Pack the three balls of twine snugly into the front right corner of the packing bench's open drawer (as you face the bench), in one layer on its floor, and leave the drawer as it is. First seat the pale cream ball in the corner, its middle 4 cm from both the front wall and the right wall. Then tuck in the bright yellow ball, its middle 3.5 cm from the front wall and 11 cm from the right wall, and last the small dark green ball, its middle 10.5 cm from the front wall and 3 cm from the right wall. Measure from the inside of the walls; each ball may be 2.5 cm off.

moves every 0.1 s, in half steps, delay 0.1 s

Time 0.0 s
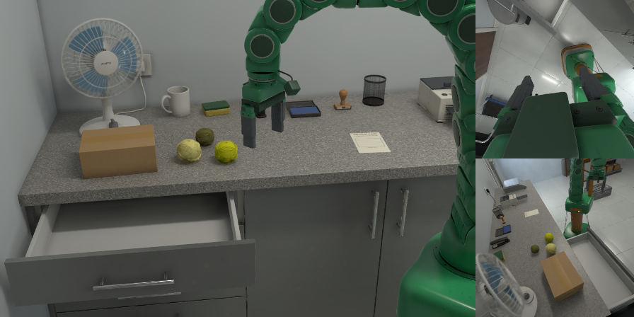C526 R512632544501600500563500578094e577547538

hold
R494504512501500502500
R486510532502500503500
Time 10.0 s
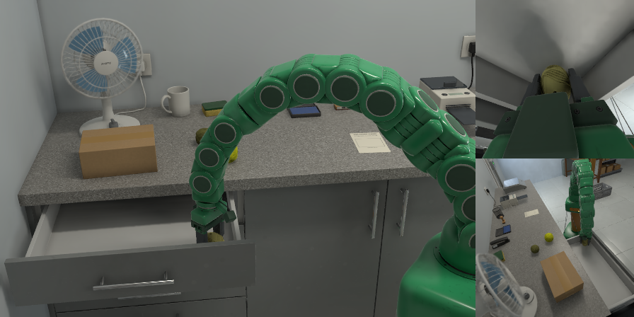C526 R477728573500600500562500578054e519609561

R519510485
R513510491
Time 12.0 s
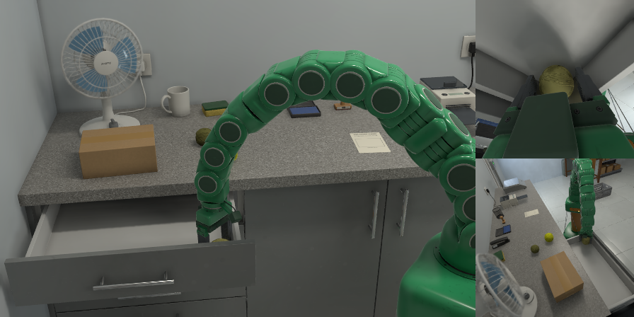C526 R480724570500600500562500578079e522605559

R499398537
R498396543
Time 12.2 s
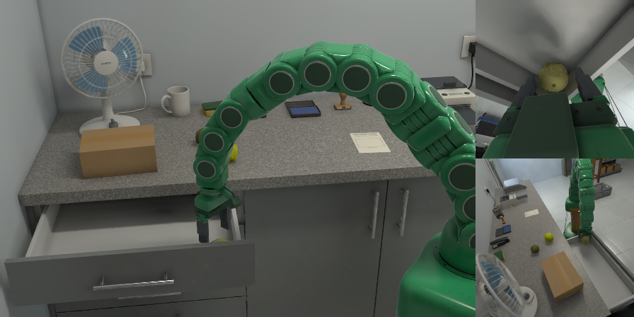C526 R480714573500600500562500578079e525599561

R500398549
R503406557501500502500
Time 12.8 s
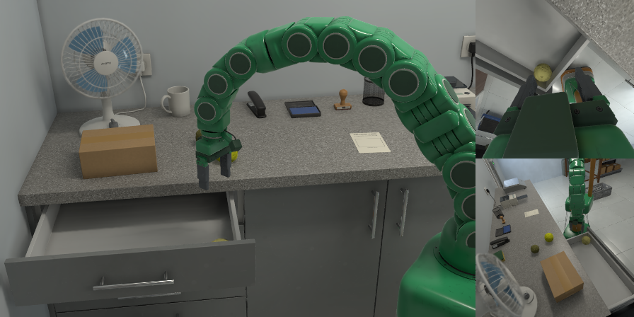C526 R480684593497600502562500578079e537582571

R514466607509498509500
R514480610510498510503
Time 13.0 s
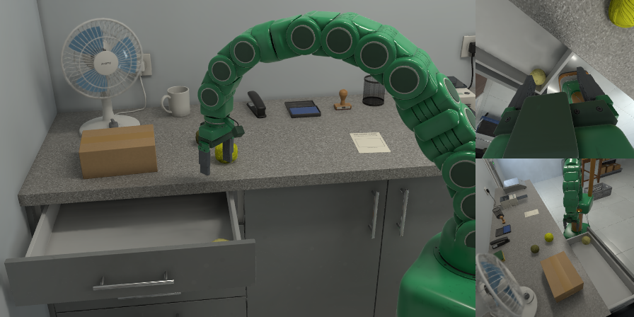C526 R482679604495600504562500579085e540580577

R516492613511498512500
R515498612511498512500
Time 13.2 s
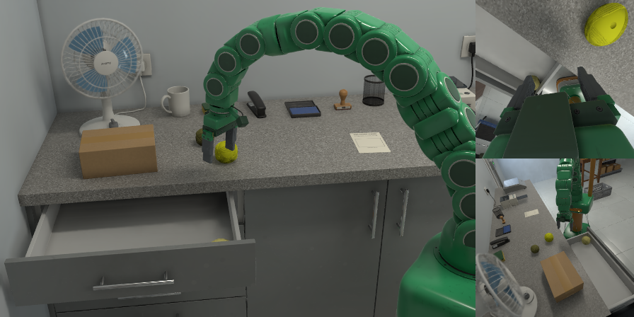C526 R483676616491599507561500579088e543579583

R513502606509500513500
R513504596510500510503
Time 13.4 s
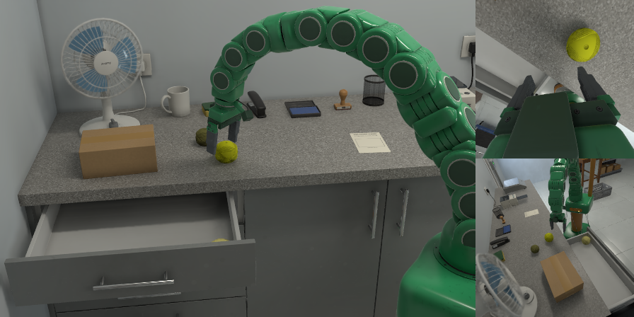C526 R484676628486599510560500580088e547580590

R510504571509498509500
R507502549
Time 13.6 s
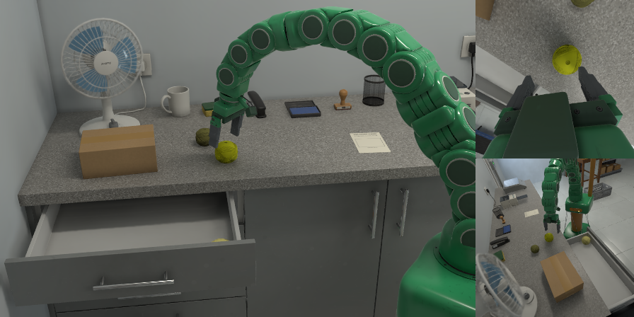C526 R486676639482598513560500580091e549582596

R504502524502500503500
hold
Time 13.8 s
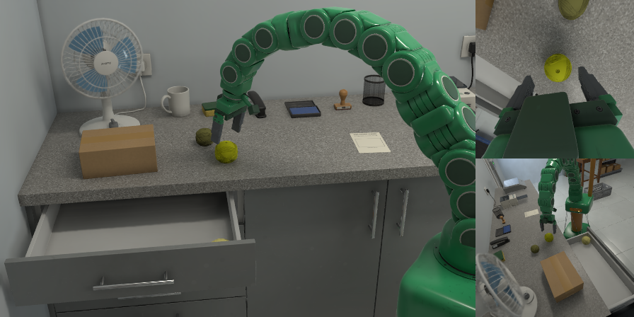C526 R487676644480597515560500580091e551582599

hold
hold
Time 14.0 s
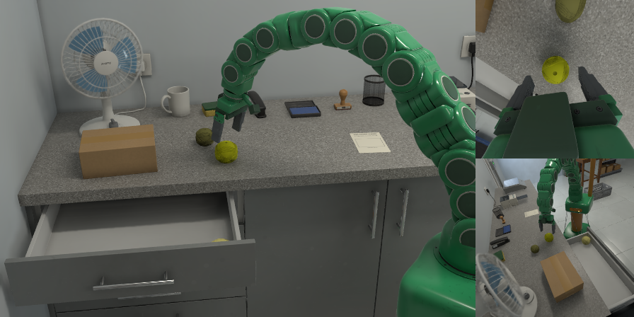C526 R487676645479597515560501580091e551583600

hold
hold
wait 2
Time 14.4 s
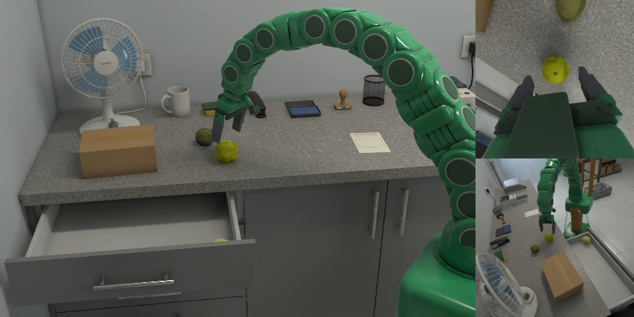C526 R487676645479597515560500580091e551583600

R496522501
R492544503
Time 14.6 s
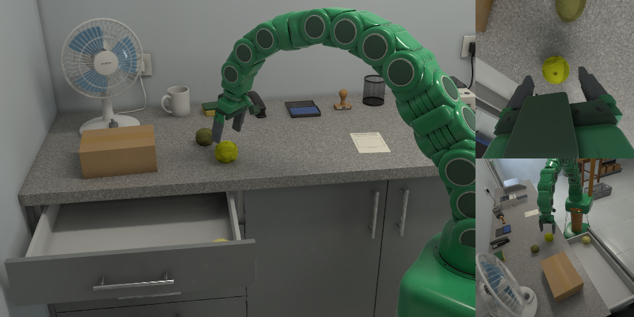C526 R487677645479597515560500580091e551583600

R492560506
R490562507
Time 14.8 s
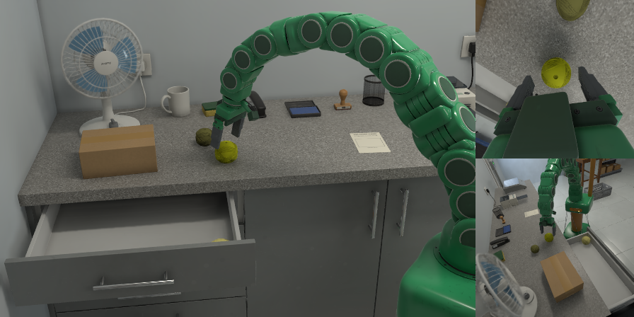C526 R486683645479597515560500580091e549585601

R490550507
R493534505
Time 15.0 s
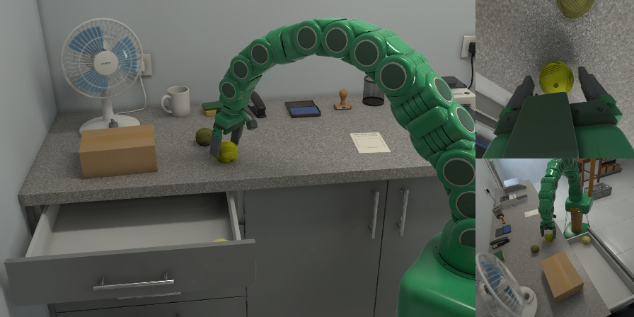C526 R485690646480597515560500580091e547590602

R498516504
R498504501
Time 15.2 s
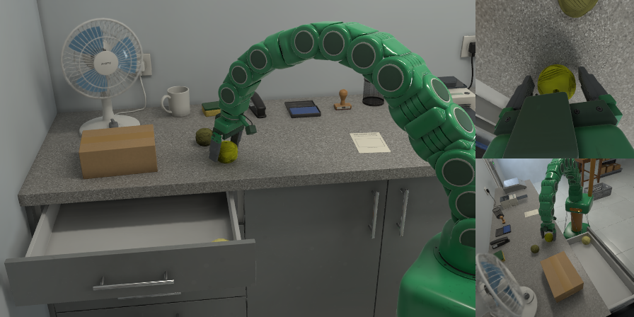C526 R484693646479597515560500580091e546592603

hold
hold
hold
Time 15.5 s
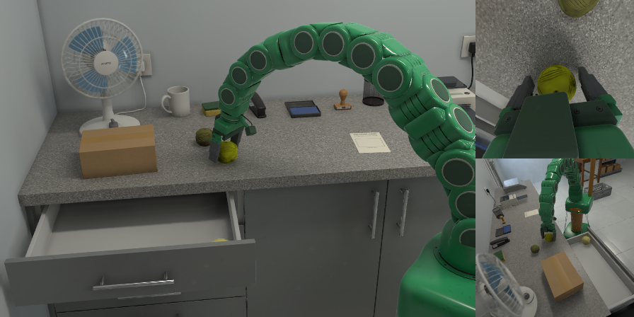C526 R484693647479597515560500580091e545593603

hold
R501498502
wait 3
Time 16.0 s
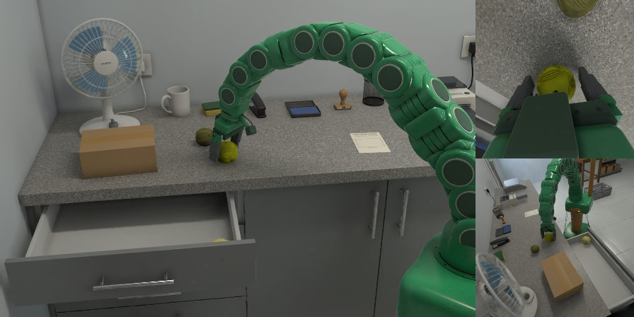C526 R484693647479597515560500580091e546593604

R498500501502500499460
R498500501502500499460
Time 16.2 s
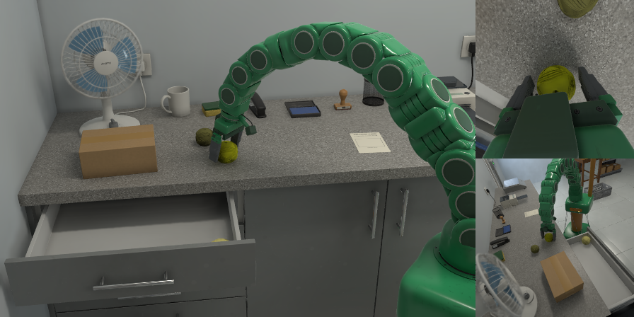C526 R484693647479597515560500580090e546593604

R500500500500500500467
hold
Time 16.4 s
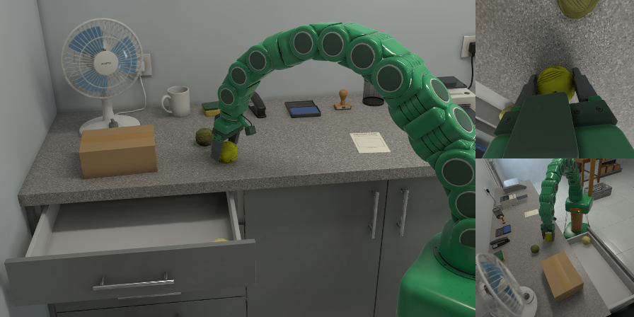C526 R484693647480597516560500580068e545593603

hold
hold
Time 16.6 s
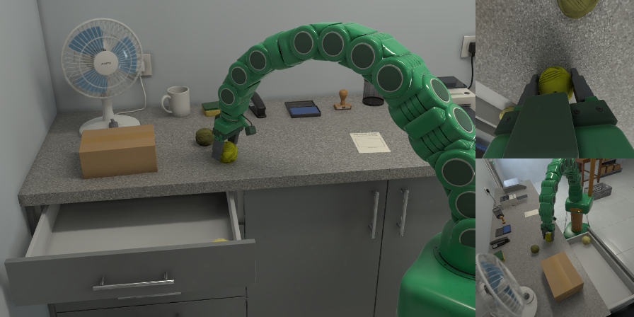C526 R484693647479597516560500580060e545593603

R500490497
R501474494
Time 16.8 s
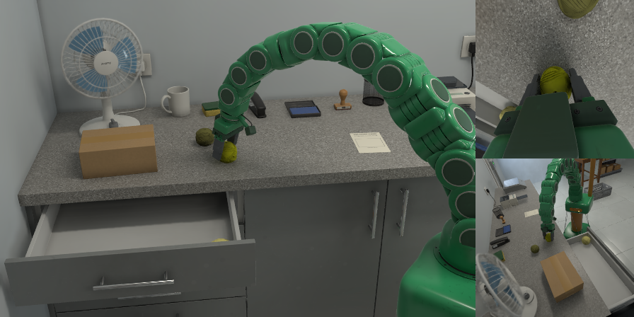C526 R484693647480597516560500580055e545593603

R499460488
R495454479
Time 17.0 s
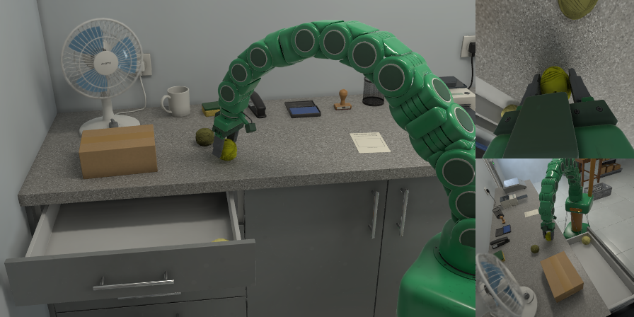C526 R484690646479597516560500580054e546591603

R494456475
R494466477
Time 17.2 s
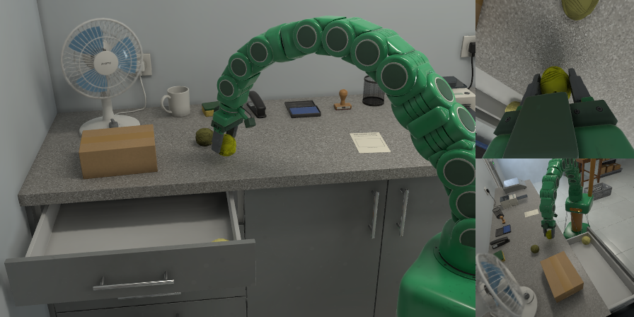C526 R483684643479597516560500580054e547588600

R495480486
hold
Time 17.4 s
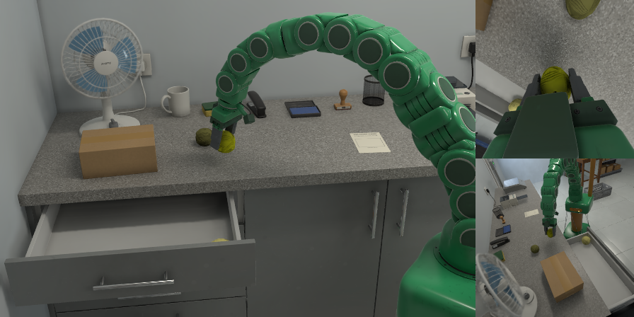C526 R483681641479597516560500580054e547586598

hold
hold
hold
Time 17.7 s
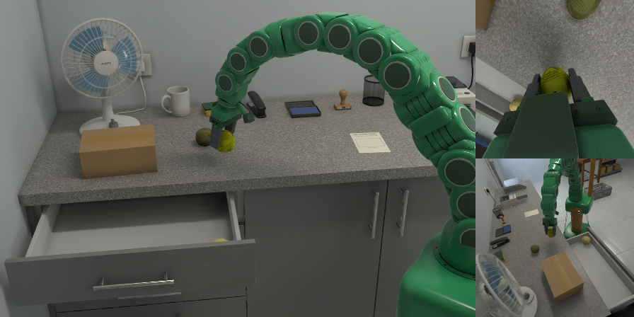C526 R483681641479597516560500580054e547585597

hold
R491500472498500497500
R479502442495502496500
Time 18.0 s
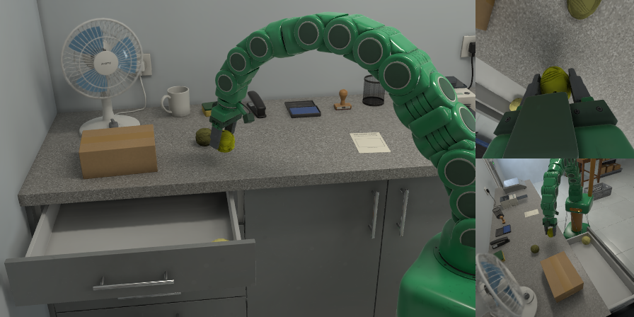C526 R483681641479597516560500580054e547585597

R470506416493504493500
R468508402490506490500
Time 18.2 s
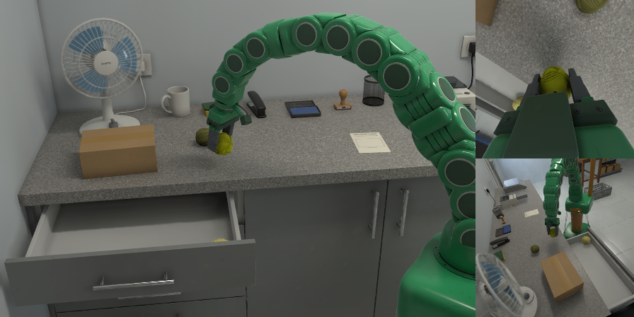C526 R480681635481597514561500580054e545585594

R466506395490506490500
R463506394490504490500
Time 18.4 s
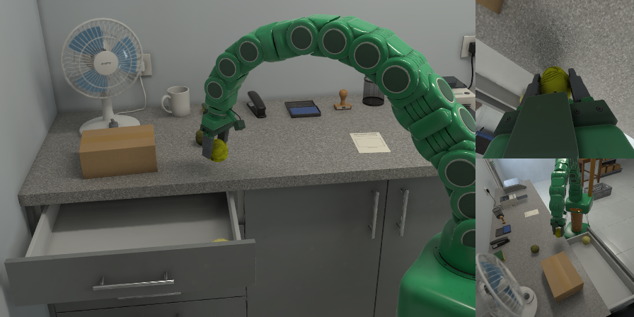C526 R477682624485598512562500578054e540585588

R463508394490504490500
R463512394490504490500
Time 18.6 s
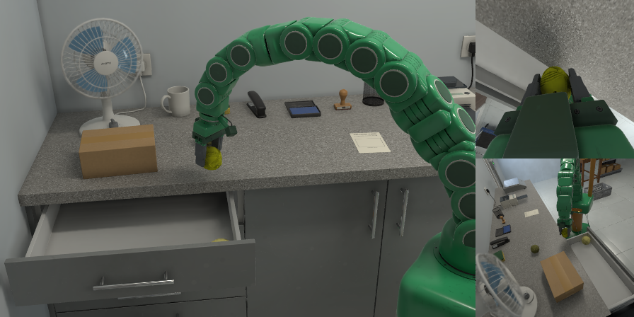C526 R473683613489599509564500577054e535586581

R462516397491504491500
R466528399491504491500
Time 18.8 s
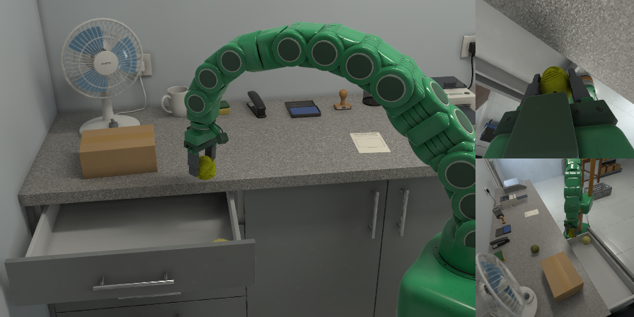C526 R469684601493600506565500576054e530588574

R470546404493504493500
R474562413494504495500
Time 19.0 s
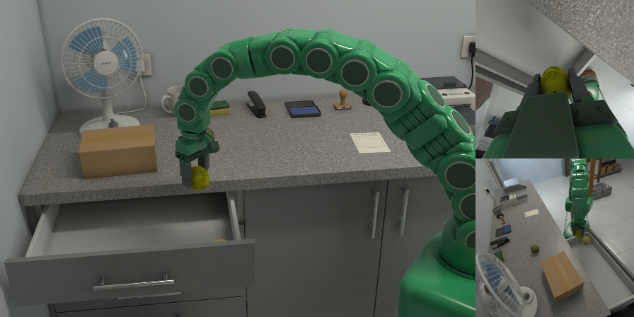C526 R466687590497600503566500575054e525590568

R479576432
R485588447497502500500
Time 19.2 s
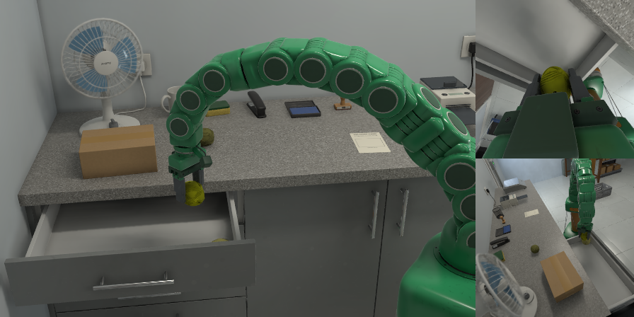C526 R463694581499600501567499574054e521595563

R490600458
R498602465
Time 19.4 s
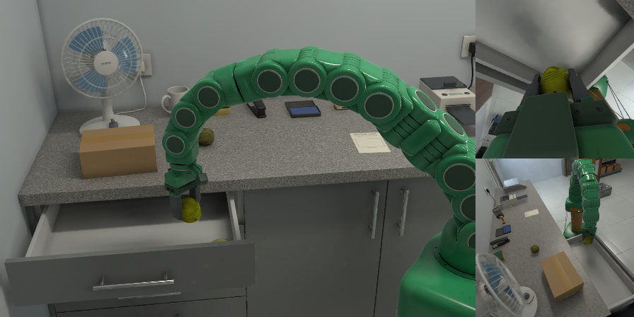C526 R461704574500600500568500573054e517601560

R502592474
R507576483
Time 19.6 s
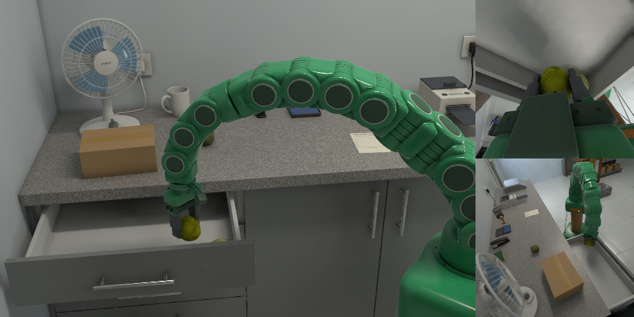C526 R461715570500600500568500573054e513608558

R509554491
R511538495
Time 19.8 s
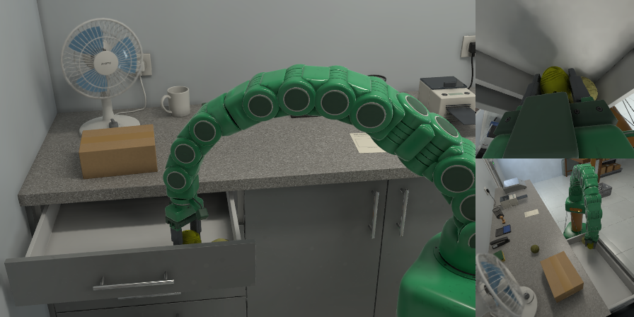C526 R461724568500600500568500573054e512613557

R507524495
R504518495
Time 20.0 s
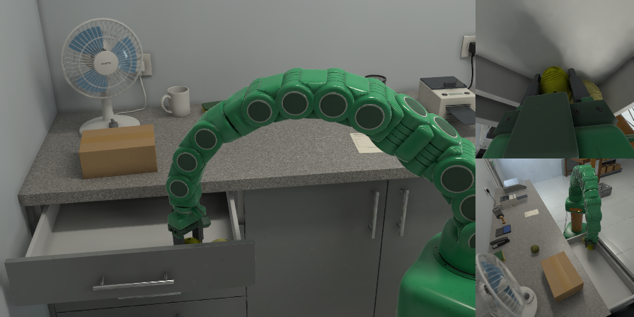C526 R462728568500600500568500573054e511615557

R503510498
hold
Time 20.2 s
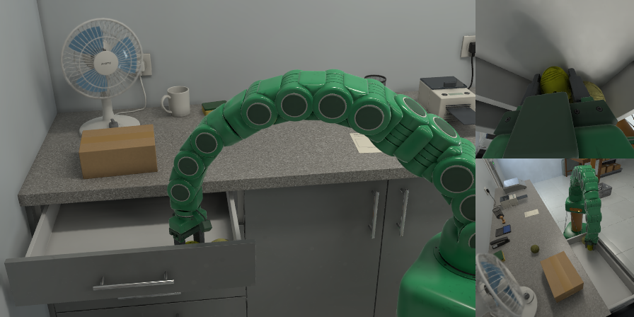C526 R463730567500600500568500573054e511616557

hold
R500500500500500500500
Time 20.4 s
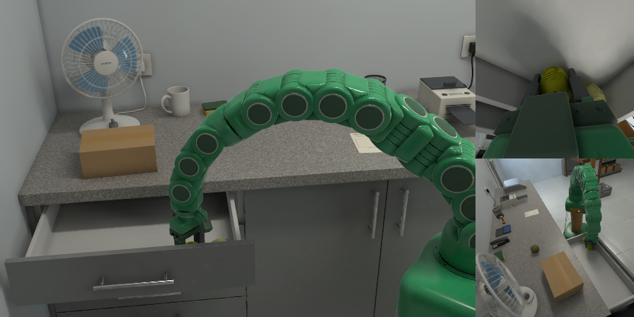C526 R463730567499600500568500573054e511616556

hold
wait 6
R500500500500500500521
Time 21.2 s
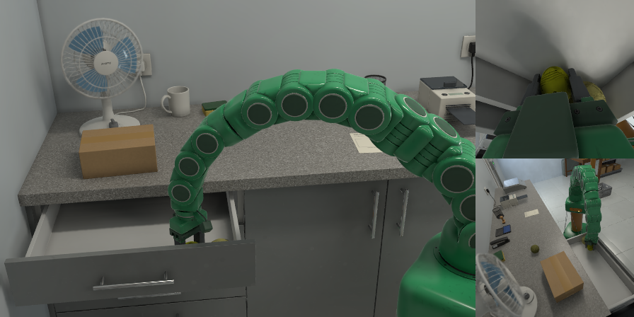C526 R463730567499600500568500573054e511616556

hold
hold
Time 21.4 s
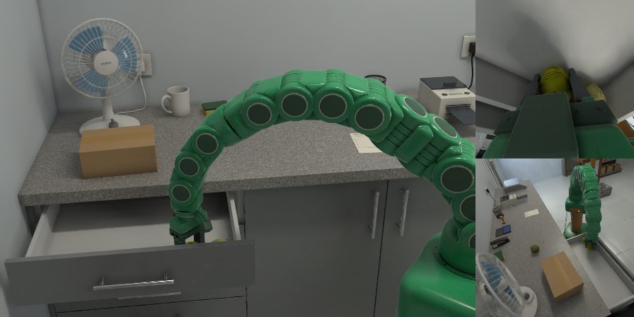C526 R463730567499600500568500573062e511616556

hold
hold
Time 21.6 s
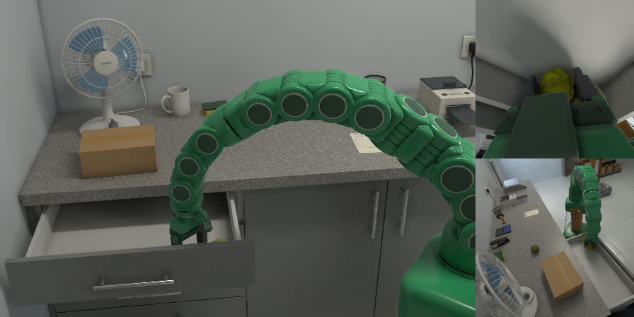C526 R463730567499600500568500573075e511616556

hold
R500496500
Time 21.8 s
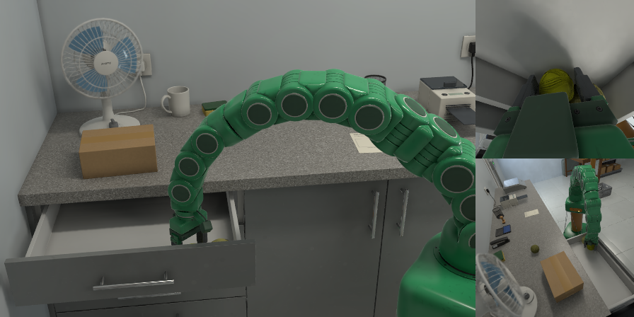C526 R463730567499600500568500573075e511616556

R500478503499500498500
R497458507
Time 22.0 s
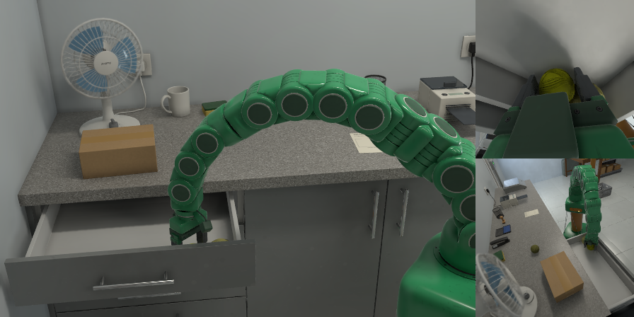C526 R463730567499600500568500573075e511616556

R494432519
R493410529
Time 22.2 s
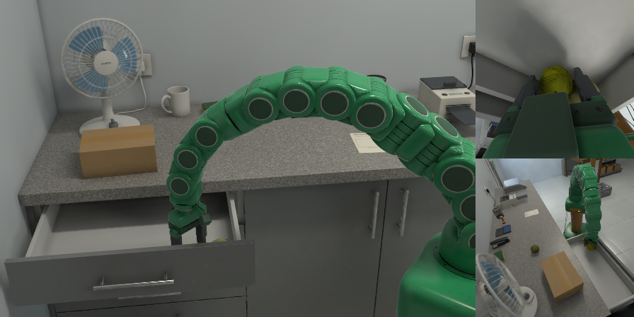C526 R462724568500600500568500573075e512613557

R499402540
R499406547
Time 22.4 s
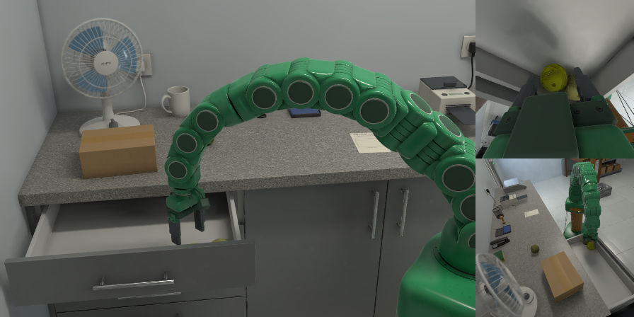C526 R462714572500600500568501573075e514608559

R500412556502500499500
R500416563503500500500
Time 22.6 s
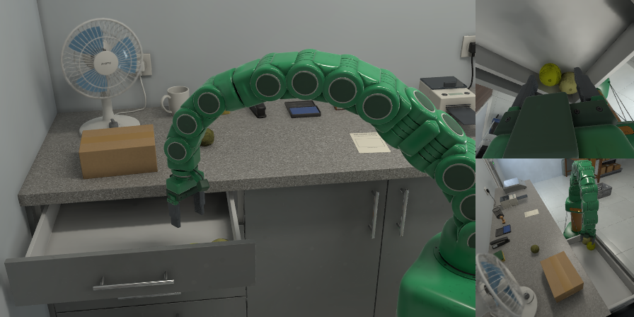C526 R462703577499600500568501573075e517602562

R506426574503498500500
R504436583502498503500
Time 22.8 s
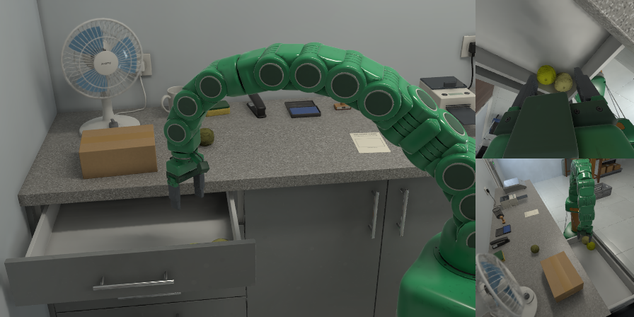C526 R462694585499600501568500574075e520597565

R504446590503500505500
R508456595505500504500
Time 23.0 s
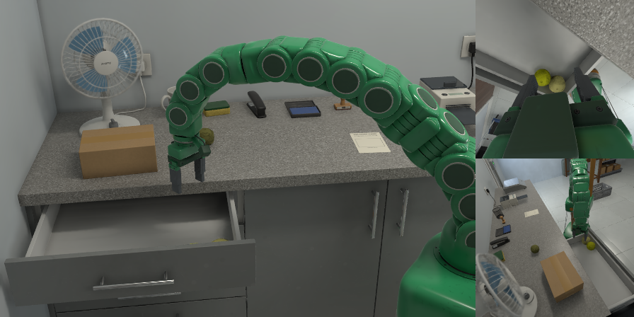C526 R462688594497600502567501574075e522594571

R507470600505498504500
R507478605506498505503
